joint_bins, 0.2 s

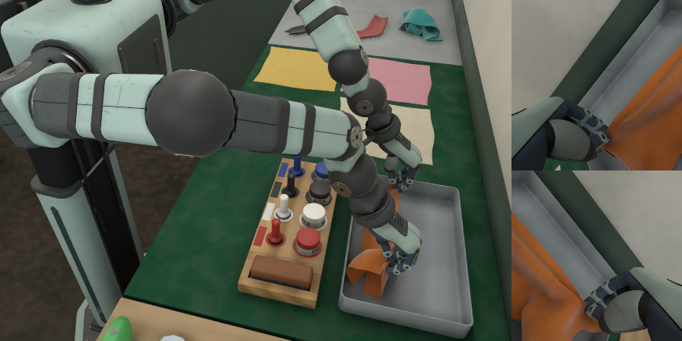R joints 110 18 50 84 45 9 -23, 609 -123 81, -6 -1 -100, 100 0 -6, 0, tips 13 41 101, 18 49 106, 3 47 105, -10 42 102. L joints 119 -4 27 83 28 -1 1, 608 70 81, -6 0 -100, -100 -2 6, 0, tips 16 -41 102, 19 -51 107, 2 -39 103, -10 -39 102. Torso joints 739. Base. Camera 526 -623 681, -22 72 -66, 96 29 -1

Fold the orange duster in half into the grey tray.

121 122 127 111 125 118 122 0 128 128 128 128 128 128 128 128 128 128 128 128 118 127 125 112 124 120 123 0 128 128 128 128 128 128 128 129 127 128 128 128 128 128 128 128
